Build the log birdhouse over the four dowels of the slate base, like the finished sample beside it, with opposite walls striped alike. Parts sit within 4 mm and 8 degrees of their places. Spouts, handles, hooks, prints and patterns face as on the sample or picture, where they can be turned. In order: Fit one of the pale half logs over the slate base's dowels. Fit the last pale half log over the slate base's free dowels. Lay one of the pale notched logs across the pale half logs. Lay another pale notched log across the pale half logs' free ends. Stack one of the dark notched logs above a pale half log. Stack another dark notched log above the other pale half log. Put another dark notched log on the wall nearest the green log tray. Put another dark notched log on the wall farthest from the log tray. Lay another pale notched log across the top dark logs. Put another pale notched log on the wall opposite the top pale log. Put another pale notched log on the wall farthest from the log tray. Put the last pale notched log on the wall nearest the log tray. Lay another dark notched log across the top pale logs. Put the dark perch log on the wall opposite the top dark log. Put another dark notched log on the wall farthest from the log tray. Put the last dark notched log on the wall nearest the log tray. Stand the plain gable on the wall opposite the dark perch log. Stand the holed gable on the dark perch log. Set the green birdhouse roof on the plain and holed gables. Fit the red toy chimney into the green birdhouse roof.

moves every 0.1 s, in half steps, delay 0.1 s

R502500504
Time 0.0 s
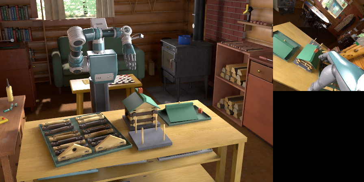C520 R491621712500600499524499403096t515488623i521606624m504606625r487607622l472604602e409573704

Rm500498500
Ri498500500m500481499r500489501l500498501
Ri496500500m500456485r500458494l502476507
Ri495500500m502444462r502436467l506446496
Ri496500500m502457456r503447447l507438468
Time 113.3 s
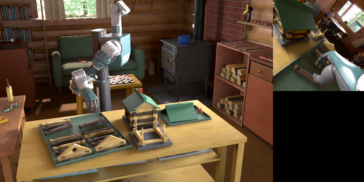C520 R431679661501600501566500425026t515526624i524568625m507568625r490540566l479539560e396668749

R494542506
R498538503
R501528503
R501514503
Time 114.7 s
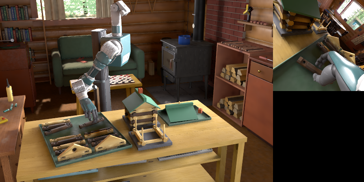C520 R430694662501600501564500423026t515526624i524568625m507568625r490540566l479539560e400672756

hold
hold
hold
R502502501t500504500i500496500m500495500
hold
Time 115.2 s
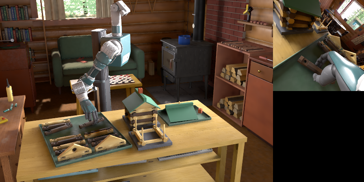C520 R430696662501600501564500423026t515526624i524568625m507567625r490540566l479539560e400672757

Ri500496500m500495500
Rt500500501i500495500m500499500
Rt500498500
R502500501t500501500i499500500m500499500
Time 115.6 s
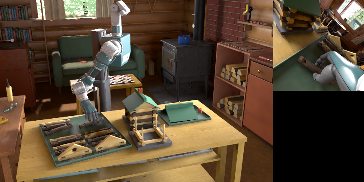C520 R430696662501600501564500423020t515528625i524563626m507563626r490540566l479539560e400672757

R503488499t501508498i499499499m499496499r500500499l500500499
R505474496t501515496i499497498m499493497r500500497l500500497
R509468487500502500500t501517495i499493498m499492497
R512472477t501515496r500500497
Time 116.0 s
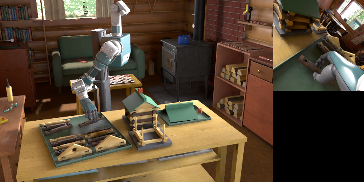C520 R430693661501600501564500423018t515530624i523563625m506562625r490540564l479539558e399672755

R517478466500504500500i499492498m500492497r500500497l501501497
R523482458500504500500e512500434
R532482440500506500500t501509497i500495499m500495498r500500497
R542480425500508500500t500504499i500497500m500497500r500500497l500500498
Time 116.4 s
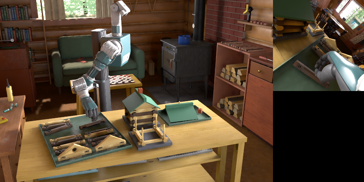C520 R433688653502600501562500421000t516543621i522556623m506555622r491540561l479540555e400671746

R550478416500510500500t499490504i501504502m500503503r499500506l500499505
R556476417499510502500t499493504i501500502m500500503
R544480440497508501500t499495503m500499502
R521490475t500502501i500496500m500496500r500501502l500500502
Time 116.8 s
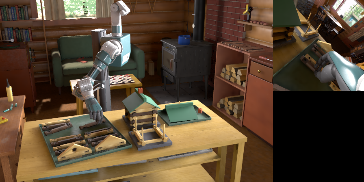C520 R443683635501600502556501417004t515537624i524557625m506555625r490540565l479539559e404669728

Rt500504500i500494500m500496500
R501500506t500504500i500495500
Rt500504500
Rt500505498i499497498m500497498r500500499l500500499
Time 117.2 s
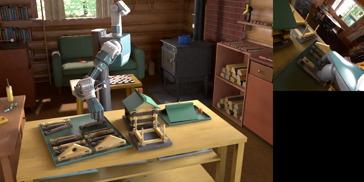C520 R444683634502600501555500417000t515540624i524552626m506551625r490540566l479539560e405668724

R497502508502500501500t500503499i499500499m500500499
R490502520503500502500t500487501i501514502m501515502
R479502536507498504500t500468502i502531502m501528502l500500501
R468504556510498507500t500462500i502535500m500536500r500500501
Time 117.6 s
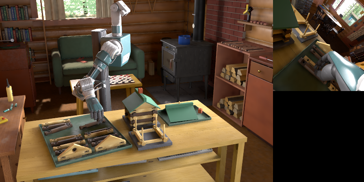C520 R442683637500600503556503417018t515531625i525564627m507564627r490540565l478539559e404668727

R459506571512496508500i499528498m500528498
R453508579513496509500
R450508580514496511500
R454508575514496511500
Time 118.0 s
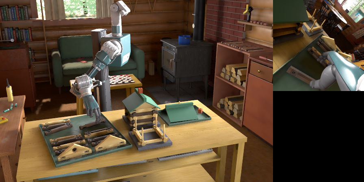C520 R434684651495599511557512419072t515503624i524591625m507591625r490540566l478539560e399668734

R461506563513496509500
R474506547510498507500
R485504531
R495502516503500502500
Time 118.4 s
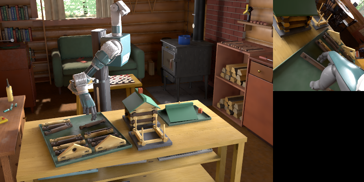C520 R426685664489598518558521421074t515502624i524591625m507591625r490540566l478539560e394666745

hold
hold
hold
hold
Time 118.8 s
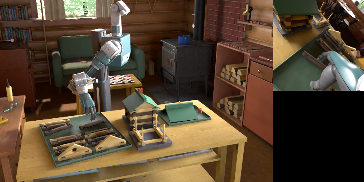C520 R425685664488597519558522421074t515502624i524591625m507591625r490540566l478539560e394665745

R501510503
R499520502
R499522502
R502516501
hold
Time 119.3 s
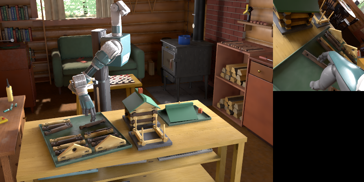C520 R425688664488597519558522421074t515502624i524591625m507591625r490540566l478539560e394666746

R504504501
R504502498
R508504495
R510504492m499501501
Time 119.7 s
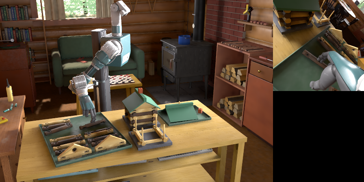C520 R425689664488597519558522421074t515502624i524591625m507591625r490540566l478539560e394666746

R510504492
R510504492
R509506494
hold
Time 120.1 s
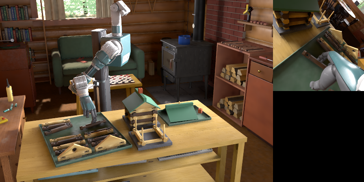C520 R427689662488597519558522421074t515502624i524591625m506592625r490540566l478539560e395666744

R503500499
R502492501
R503486502
R503482502
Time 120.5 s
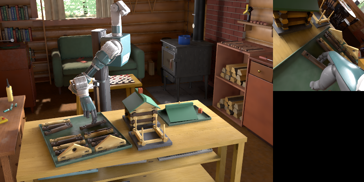C520 R427689661488597519558522421074t515502624i524591625m506592626r490540566l478539560e395666743

R504484501
R503490499
R502496501
hold
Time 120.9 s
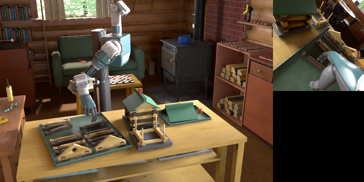C520 R427686661488597519558522421074t515502624i524591625m506592626r490540566l478539560e394665742

hold
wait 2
R509502497495500497500t500505500i500497500m500497499
R514506490488502492500t500510500i500491500m500492499
R519508486483502486500t500514500i500487500m500488500
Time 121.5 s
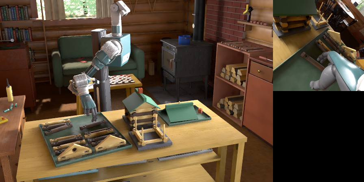C520 R428686660491598516558518420067t515506624i524588625m506589625r490540566l478539560e395667743

R521510485479502484500t500513500i500488500m500488500
R520510487480504487500t500511500i500488500m500488500
R517508489485502490500t500509500i500488500m501488500
R509504494492502495500t500508500i500495500m501490500
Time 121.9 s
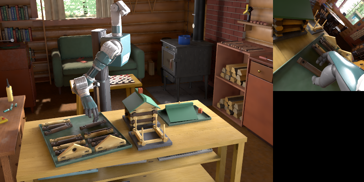C520 R432688657500600504557503418041t515519624i524575625m506576625r490540566l478539560e399671747

R504504498497500498500t500502500i500495500m500496500
R502502501498500499500t500502500m500498500
Rt500499500i500499500
Rt500505499i500497499m500496499r500500498l501500498
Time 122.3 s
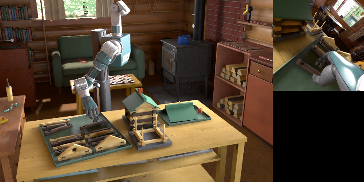C520 R433688656502600501557500418030t515524624i524568625m506569625r490540566l478539560e401672748

R503500502t500499500i500499500m499500500r500500499l501500500
Rt500505499i500497499m500498499l501500499
Rt500500501i500501501m500501501r500500501l500500501
R502502501t500503500i500499500m500498500l500501500
R502512501t501508498i499496499m500496499r500501498l500500498
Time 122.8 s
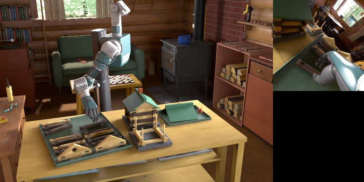C520 R433688656502600501557500418025t515527624i524567625m506567625r490540566l479539559e401672748

R503522502498500499500t500499500i500501500m500501500r500500501l501500500
R503528502r500500501l500500501
R503528502
R501526503
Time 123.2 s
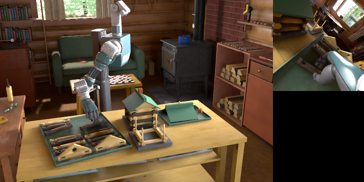C520 R433693656502600500557499418025t515527624i524567625m506567625r490540566l479539560e402673750

R501520503
R502510501
hold
hold
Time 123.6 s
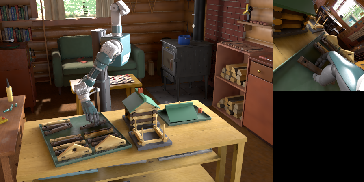C520 R433696656502600501557499418027t515526624i524568625m506568625r490540566l479539560e403674751

Rt500502500i500497500m500498500
R503502502t500504500i500495500m500495500
Ri500495500
Rt500504500i500495500m500495500
Rt500499500i500499500m500495500
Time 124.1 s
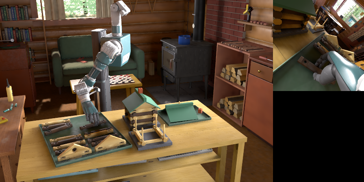C520 R433696656502600501557499418020t515529624i524563626m506564625r490540566l479539560e403674751

R502500501t500503499i500498499m500499499r500500499l500500499
R503488499t501510497i499496498m500497498r500500497l500500498
R504472498t501517495i499493498m500496497l501500497
R505462492m500494498r500500497e499494461
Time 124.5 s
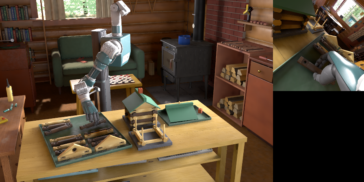C520 R433694655502600501557499418018t515529624i524563625m506563625r490540565l478539559e403674751

R508462484500502500500r500500497l501501497
R514468475i499492497r500500497
R518472469499504502500m499493497r500500497l500500498
R521476461499504502500r500500497l500500498
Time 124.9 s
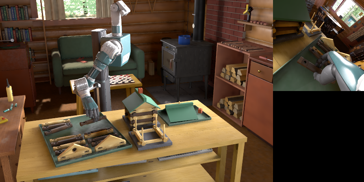C520 R435687651502600501556499417017t515530624i524562625m507563625r490540561l479540555e402673744

R526480453500504500500
R536482437500504500500t502514496i498493498r500501497l500501498
R545482427500506500500
R554480421499508502500l500501498
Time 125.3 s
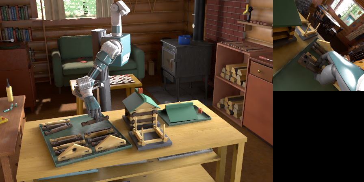C520 R440682639502600501553499415017t515530624i524562625m506563625r490541558l479541553e404670732

R557478423499508502500
R564476427498508499500r499501499l500501498
R566478431498508499500
R570478436498508499500
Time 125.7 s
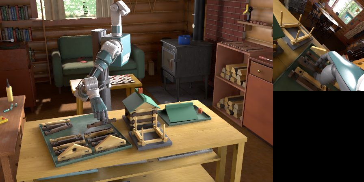C520 R454678621502600501548500412017t515530624i523563625m506563625r490542557l478542551e412664711

R573478443499508502500r500501499
R576476449499508502500
R579476456498508499500
R583478461498508499500
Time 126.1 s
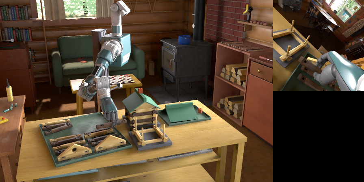C520 R468673610501600501544500410017t515530624i523563625m506563625r490542556l478542551e419659700

R587478466498508499500
R590478472498508499500
R591478478498508499500
R595478483500508500500
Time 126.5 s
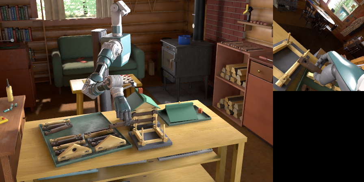C520 R486669602502600501538500408017t515530624i523563625m506563625r490543556l478542551e429651689

R596478488500508500500
R596478496498508499500
R593480501498508499500
R580484505498506499500
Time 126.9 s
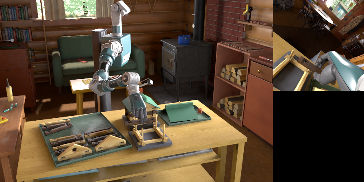C520 R509664599501600501532500405017t515530624i523563625m506563625r490543556l478542551e445642680

R565492506498504499500
R545504508
R532512506501502498500
R519522508501502498500
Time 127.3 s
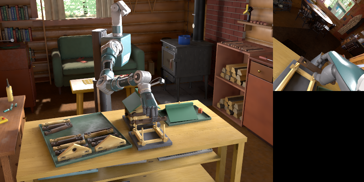C520 R519663599501600500530500405017t515530624i523563625m506563625r490543556l478542551e453641679

R510524507
R501518506
R499508504
hold
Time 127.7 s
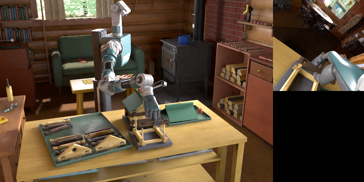C520 R522667600502600501529500404017t515530624i523563625m506563625r490543556l478542551e456642680

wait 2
R498500503498500499500
R496502502497500498500
R496506502
R498508503498498496500
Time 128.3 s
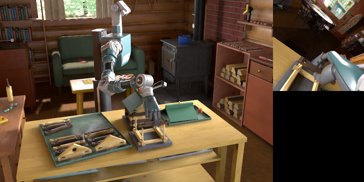C520 R522668599502600500529499404017t515530624i523563625m506563625r490543556l478542551e455643680

R499512504
R497512505
R497508505
hold
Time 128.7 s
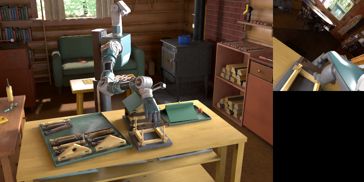C520 R522670599504600499530498405017t515530624i523563625m506563625r490543556l478542551e454644681

hold
hold
R498514503
R497530505
R497548505
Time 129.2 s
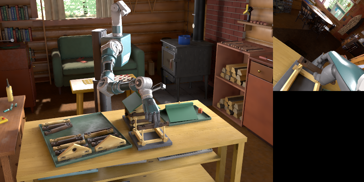C520 R521671599504600499530498405017t515530624i523563625m506563625r490543556l478542551e454645681

R497556505
R496558507
R494550506
R497536505499502502500
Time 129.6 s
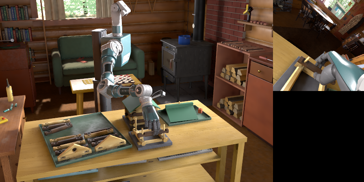C520 R521683599504600499530498405017t515530624i523563625m506563625r490543556l478542551e453649683

R497524505
R497514505500500500500
R497508505t500513496i500492498r500501500
hold
